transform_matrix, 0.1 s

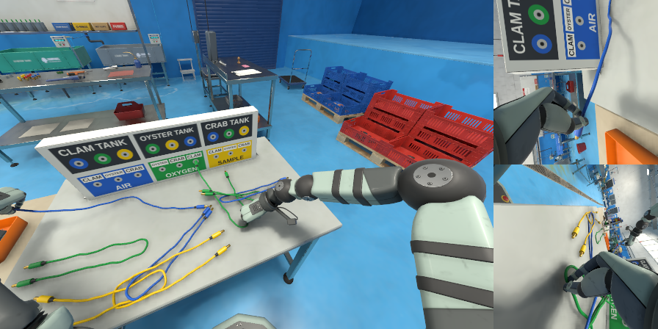R 450 44 820, 27 21 -94, -52 86 4, 0, tips 12 31 106, 14 46 106, 6 38 53, -8 36 46. L 339 747 936, 2 61 -79, -100 -2 -4, 0, tips 14 -32 105, 13 -47 106, 6 -38 53, -9 -35 47. Base. Head 7 41. Camera 137 12 1369, 74 9 -66, 12 -99 0
right matrix: -0.814 -0.516 0.266 0.450 -0.474 0.855 0.208 0.044 -0.335 0.043 -0.941 0.820; gripper: 0.000; thumb: 0.012 0.031 0.106; index: 0.014 0.046 0.106; middle: 0.006 0.038 0.053; ring: -0.008 0.036 0.046
left matrix: 0.045 -0.999 0.018 0.339 -0.790 -0.025 0.613 0.747 -0.612 -0.042 -0.790 0.936; gripper: 0.000; thumb: 0.014 -0.032 0.105; index: 0.013 -0.047 0.106; middle: 0.006 -0.038 0.053; ring: -0.009 -0.035 0.047
base: 0.000 0.000 0.000
head: 0.116 0.723

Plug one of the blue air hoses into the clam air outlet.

right matrix: -0.811 -0.521 0.264 0.448 -0.479 0.852 0.209 0.042 -0.334 0.043 -0.942 0.814; thumb: 0.015 0.058 0.095; index: 0.018 0.021 0.094
left matrix: 0.045 -0.999 0.018 0.339 -0.790 -0.024 0.613 0.746 -0.612 -0.042 -0.790 0.936; thumb: 0.016 -0.057 0.094; index: 0.018 -0.022 0.094; middle: 0.006 -0.037 0.053
